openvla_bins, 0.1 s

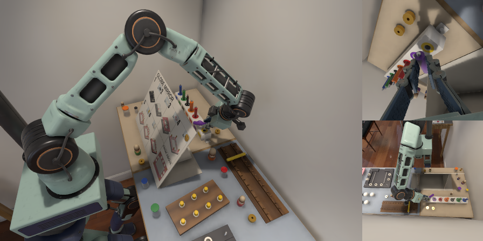R 116 13 865, -27 23 93, -29 90 -31, 17. Base. Camera 714, 0 -71 -70

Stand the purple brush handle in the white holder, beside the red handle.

127 124 128 134 120 99 18 128 128 128
